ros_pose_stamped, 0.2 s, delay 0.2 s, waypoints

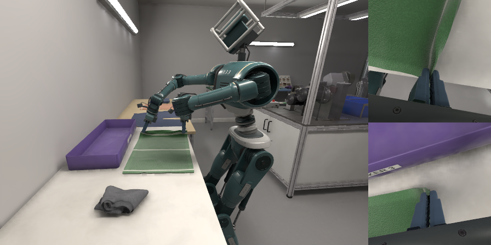R 549 -150 896, 41 -3 -91, -6 -100 1, 4. L 302 -131 892, 0 0 -100, -5 -100 0, 4. Base. Camera 426 918 1276, -11 -95 -30, -99 11 1
right_pose: {position: {x: 0.5488, y: -0.1504, z: 0.8955}, orientation: {x: 0.977, y: -0.030, z: 0.213, w: 0.009}}
right_gripper: {position: 0.0038}
left_pose: {position: {x: 0.3019, y: -0.1311, z: 0.8922}, orientation: {x: 1.000, y: -0.026, z: 0.001, w: 0.001}}
left_gripper: {position: 0.0043}
base: {forward: 0.0000, left: 0.0000, turn_left: 0.000}

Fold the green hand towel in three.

right_pose: {position: {x: 0.5563, y: -0.0511, z: 0.9557}, orientation: {x: 0.977, y: -0.029, z: 0.213, w: 0.011}}
right_gripper: {position: 0.0000}
left_pose: {position: {x: 0.3081, y: -0.0312, z: 0.9534}, orientation: {x: 1.000, y: -0.025, z: 0.001, w: -0.002}}
left_gripper: {position: 0.0004}
base: {forward: 0.0000, left: -0.0002, turn_left: 0.000}
